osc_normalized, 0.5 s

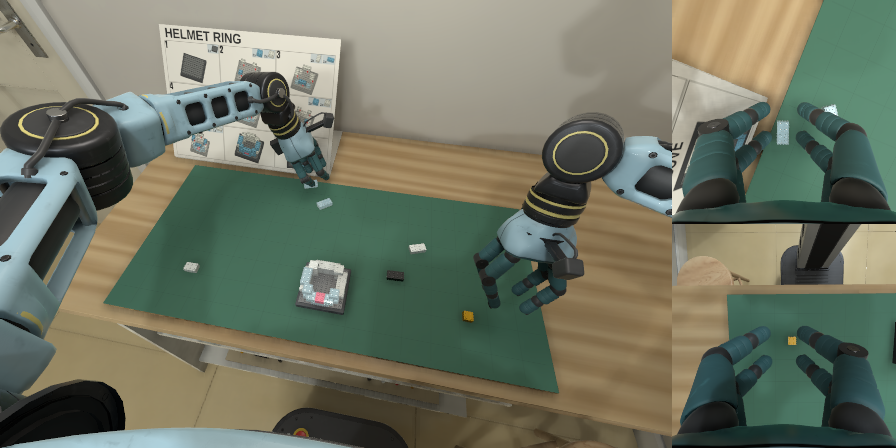R 354 -204 931, -37 1 -93, 1 100 1, 27, tips 19 -22 131, 19 21 131, -19 22 131, -19 -22 131. L 632 148 853, 12 -35 -93, -93 -36 1, 27, tips 19 21 131, 19 -22 131, -19 -22 131, -19 22 131. Base. Head 10 53. Camera 127 12 1354, 58 10 -80, 17 -98 0

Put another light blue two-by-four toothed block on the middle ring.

[-0.002, 0.000, 0.001, 0.000, 0.000, 0.000, 0.52, 0.000, 0.000, 0.000, 0.000, 0.000, 0.000, 0.000, 0.000, 0.000, 0.000, 0.000, 0.000, 0.001, 0.006, -0.051, -0.003, -0.003, -0.005, 0.61, 0.000, -0.025, 0.000, 0.000, 0.031, 0.001, 0.000, 0.025, 0.000, 0.000, -0.038, -0.006, 0.000, 0.000, 0.000, 0.000, 0.000]
